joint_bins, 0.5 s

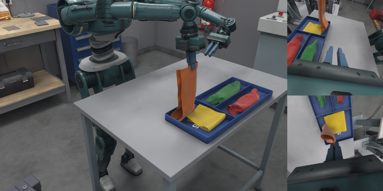R joints 103 2 -106 49 -76 80 -44, 615 -18 248, 17 1 -99, 99 0 17, 3. L joints 69 66 -77 78 -39 75 -91, 485 286 189, 2 -84 -54, -100 -1 -2, 15. Torso joints 468. Base. Camera 1202 -807 665, -65 58 -49, 68 74 -2

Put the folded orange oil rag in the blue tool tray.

119 128 120 130 109 97 135 0 128 128 128 128 128 128 128 35 128 128 128 128
